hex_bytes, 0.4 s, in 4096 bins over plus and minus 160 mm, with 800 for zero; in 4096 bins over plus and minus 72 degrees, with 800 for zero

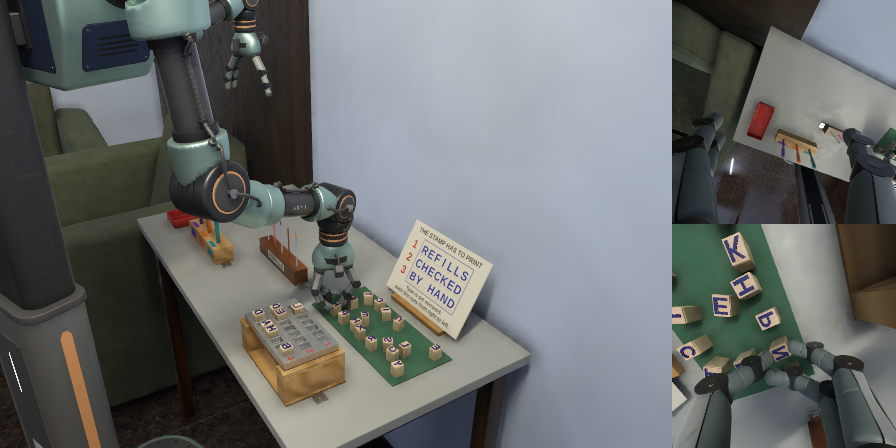R -10 701 1040, 0 100 -1, -98 -1 -21, 3, tips 0 -20 145, 12 12 145, -12 -12 128. L -242 358 1582, 0 100 0, 78 0 -62, 126, tips 0 75 145, 12 -74 147, -12 -74 147. Base. Camera 733, 0 44 90, 100 1 0

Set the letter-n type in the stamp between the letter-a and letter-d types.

8018017D3800800800FF18008217FB800800800800800800800800800800800800000800800800800800800800800800800800800
